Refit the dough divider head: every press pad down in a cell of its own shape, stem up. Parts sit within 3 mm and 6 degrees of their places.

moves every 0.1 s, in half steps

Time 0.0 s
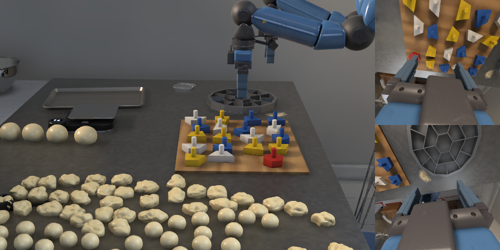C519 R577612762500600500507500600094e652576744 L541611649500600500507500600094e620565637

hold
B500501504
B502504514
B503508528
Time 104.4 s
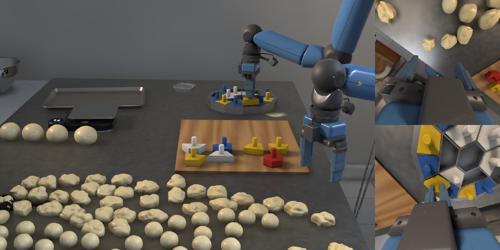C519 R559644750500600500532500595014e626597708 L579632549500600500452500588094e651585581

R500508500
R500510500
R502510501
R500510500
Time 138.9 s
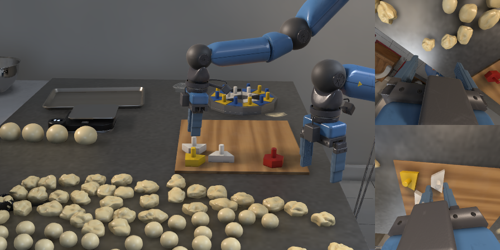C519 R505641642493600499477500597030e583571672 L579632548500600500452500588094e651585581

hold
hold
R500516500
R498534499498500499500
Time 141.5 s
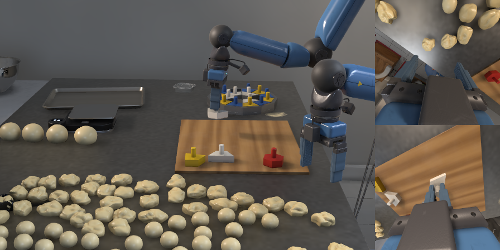C519 R524633683493600501526501597014e605590690 L579632549500600500452500588094e651585581

R547500597501534498500
R547500597501534498500
R547500597503534499500
R544500598502534501500
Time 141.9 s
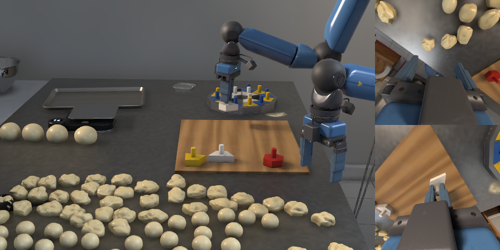C519 R534634704494600503550501586014e614594697 L579632549500600500452500588094e651585581

R545500596500534500500
R547500597501534498500
R547500597501534498500
R545500596500534500500
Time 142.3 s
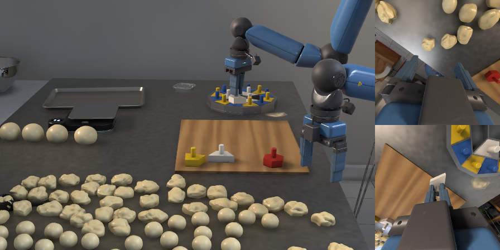C519 R545634726495600504571501570014e621596702 L579632549500600500452500588094e651585581

R545498596502534501500
R545498596503534499500
R545500596501534498500
R547500597500534500500
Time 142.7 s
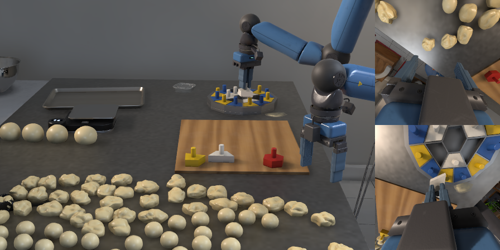C519 R555634747496600505587501549014e624596706 L579632549500600500452500588094e651585581

R547500597500534500500
R545500596501534498500
R542498590503532499500
R536500580503528499500
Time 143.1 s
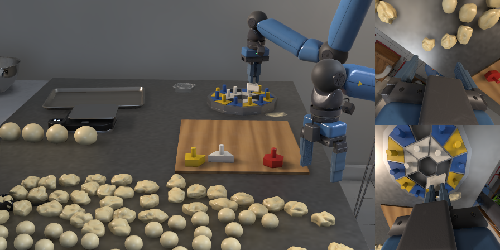C519 R564634768498600506597501526014e624595713 L579632549500600500452500588094e651585581

R527512554500520500500
R514524528500510500500
R506538510
R501542503
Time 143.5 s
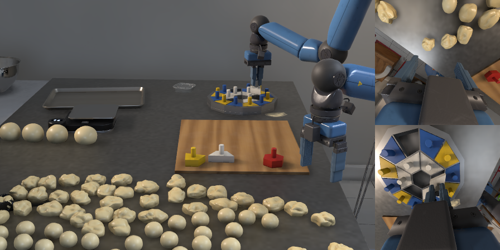C519 R567640774498600506598500519014e624595715 L579632549500600500452500588094e651585581

R500530500
R500514500
hold
hold
hold
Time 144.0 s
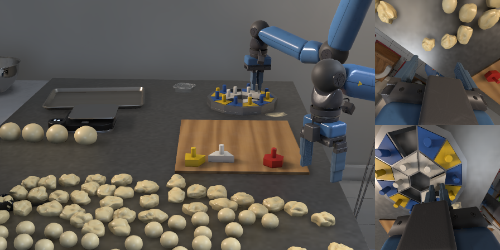C519 R567644774498600506598500519014e625595715 L579632549500600500452500588094e651585581

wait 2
R500500500
R500504500500498500500
R502506501
R502508501
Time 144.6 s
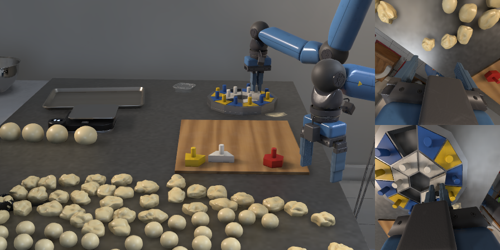C519 R567645774498600506598500520014e625595715 L579632549500600500452500588094e651585581

R500510500
R500512500
R500512500
R500510500
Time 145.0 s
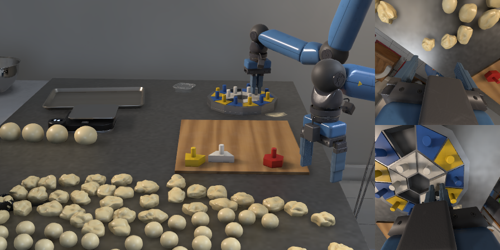C519 R567647774498600506598500520014e625595715 L579632549500600500452500588094e651585581

R500508500
R500510500500500500516
R500508500
R500504500
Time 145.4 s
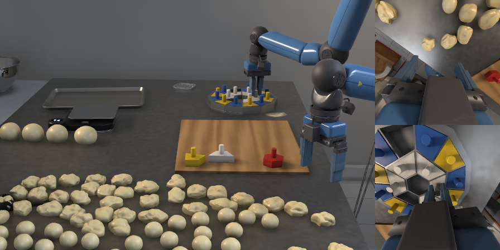C519 R567649774498600506598500520025e625595715 L579632549500600500452500588094e651585581

hold
hold
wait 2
R500470500
R500442496
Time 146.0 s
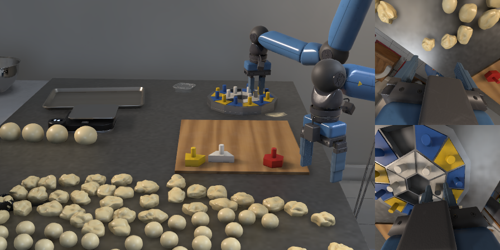C519 R567647774498600506598500520030e625595715 L579632549500600500452500588094e651585581

R494450474500494500500
R486474447500488500500
R478490421498482499500
R471498404498478499500
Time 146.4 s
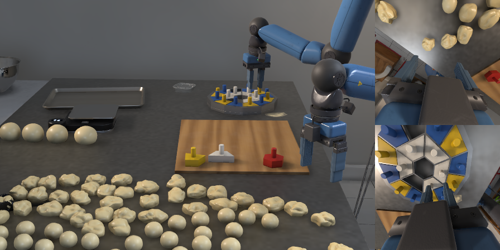C519 R564640763498600506596500528030e626596710 L579632549500600500452500588094e651585581

R470502398498478499500
R473502398498478499500
R473502398498478499500
R471502397498476499500
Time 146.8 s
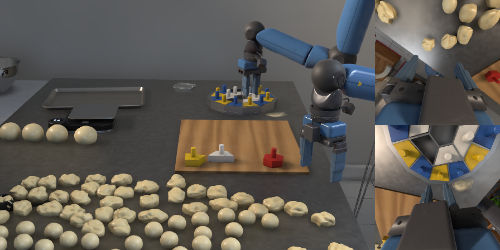C519 R558640740498600505590500544030e629598703 L579632549500600500452500588094e651585581

R472502398498476499500
R472500399498478499500
R470500398498478499500
R470502398498478499500
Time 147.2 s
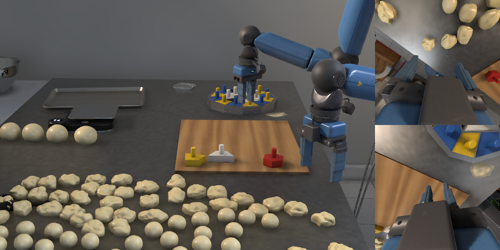C519 R551640718498600505580499559030e629598699 L579632549500600500452500588094e651585581

R470502398498478499500
R470500398497476501500
R470500398497476501500
R471502397497476498500
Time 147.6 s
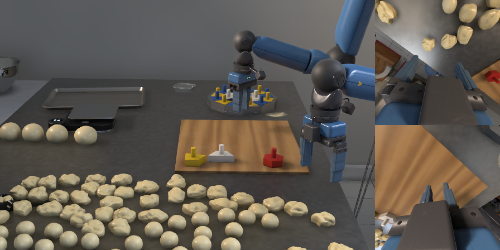C519 R545641695498600504568499573030e625597695 L579632549500600500452500588094e651585581

R471500397497478498500
R470500398498478499500
R470502398498478499500
R471500397497478501500
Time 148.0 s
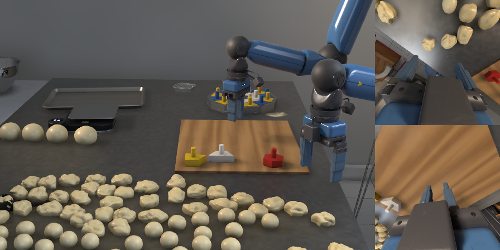C519 R538641672499600503555498584030e616594689 L579632549500600500452500588094e651585581

R472500399497476501500
R472500399498476499500
R472500399498478499500
R472500399498478499500
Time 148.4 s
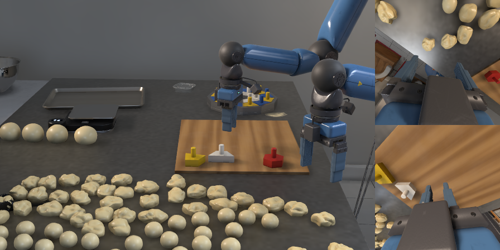C519 R532641649499600502539499592030e606589680 L579632549500600500452500588094e651585581

R471500397498478499500
R472500402497478501500
R478500424497482501500
R486500451498488499500
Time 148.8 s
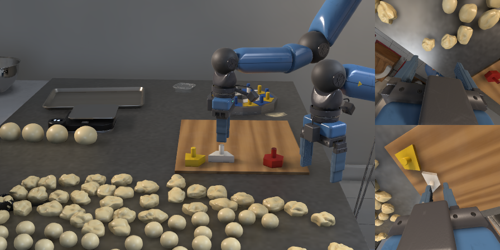C519 R526642628500600501524499597030e596580668 L579632548500600500452500588094e651585581

R495498476
hold
hold
R499500502
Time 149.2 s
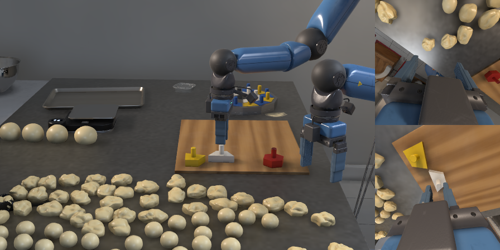C519 R526642625500600500522500598030e594578666 L579632549500600500452500588094e651585581

hold
hold
R500518504
R501534507
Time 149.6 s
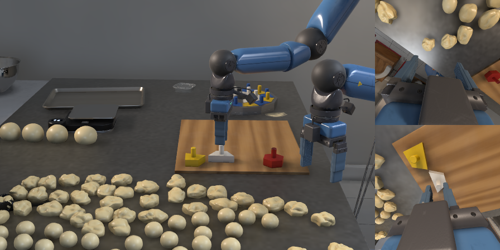C519 R525643626500600500522500598030e594578666 L579632548500600500452500588094e651585581

R499534506
R499526502500500500477
R500516500
R501506498
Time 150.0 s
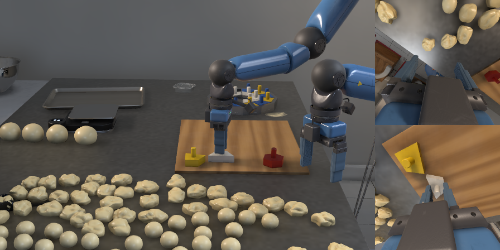C519 R525649626500600500522500598030e593577666 L579632549500600500452500588094e651585581

R500500500
hold
hold
R500500500
hold
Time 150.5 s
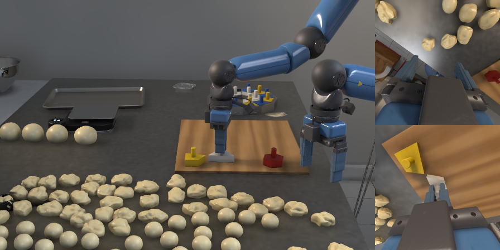C519 R525650626500600500522500598014e593577666 L579632549500600500452500588094e651585581

hold
R500472500
R501444503
R503434511
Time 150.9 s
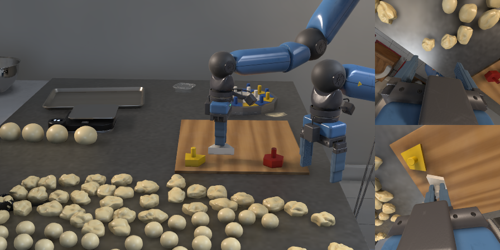C519 R525642627500600500522500598014e594578667 L579632548500600500452500588094e651585581

R507438529500502500500
R510456560500508500500
R515480591501510498500
R517494608501510498500
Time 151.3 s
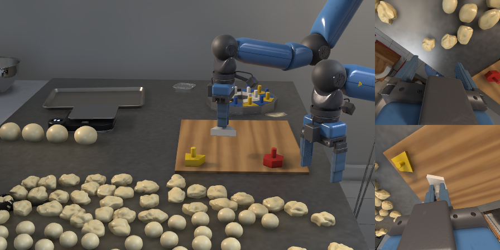C519 R528634642500600500527500596014e599584674 L579632548500600500452500588094e651585581

R516498610500512500500
R516500610500512500500
R518500611501512498500
R518500611503512499500
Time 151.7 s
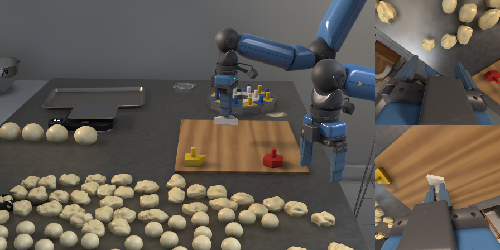C519 R531634667500600499536500593014e606590685 L579632549500600500452500588094e651585581

R517500608502512501500
R517500608500512500500
R516500610500512500500
R516500610503512499500
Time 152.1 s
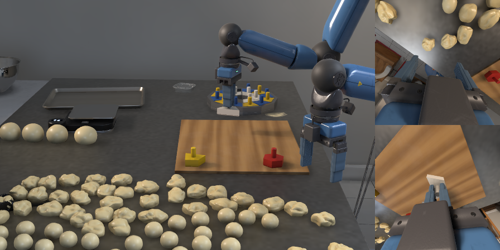C519 R535634691500600499544501590014e613593694 L579632549500600500452500588094e651585581

R516500610503512499500
R517500608500512500500
R517500608500512500500
R516500610502512501500
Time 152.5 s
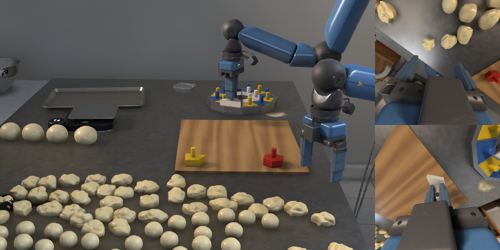C519 R539634715500600499552501585014e615594701 L579632549500600500452500588094e651585581

R516498610503512499500
R517498608501512498500
R517500608500512500500
R516500610502512501500
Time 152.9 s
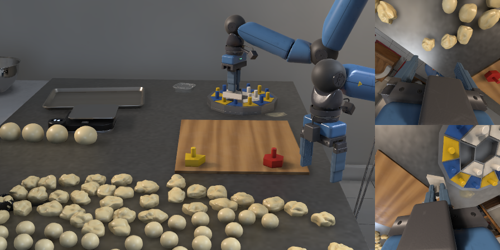C519 R543634740500600499560501580014e615593708 L579632549500600500452500588094e651585581

R517498608502512501500
R516498603502510501500
R514502590501510498500
R509512562
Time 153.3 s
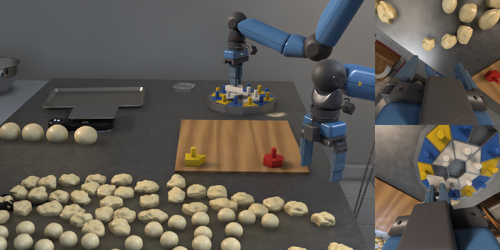C519 R546635761500600500566500575014e612591717 L579632549500600500452500588094e651585581

R505522532502504501500
R503536511
R502542501
R501530498
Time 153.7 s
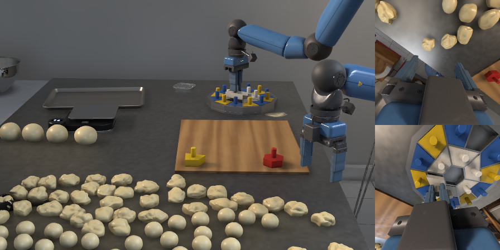C519 R547643764500600500567500574014e612590718 L579632549500600500452500588094e651585581

R500514500
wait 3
R501498498
hold
hold
